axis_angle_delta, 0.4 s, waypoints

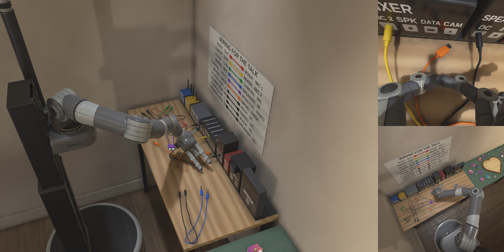R 678 -58 28, 53 -7 -85, -1 -100 8, 0, tips 0 -13 158, 30 125 157, 0 8 160, -30 122 160. Base. Camera 155 -1349 1382, 26 72 -64, 94 -35 -1

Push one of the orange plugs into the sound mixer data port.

position: 1.6 0.5 2.0; rotation: 0.05 0.29 -0.96 15.9; gripper: 2.1; thumb: 0.0 -1.2 0.0; index: 0.0 0.0 0.0; middle: 0.0 1.5 0.0; ring: 0.0 0.4 -0.4
base: 0.0 0.0 0.0
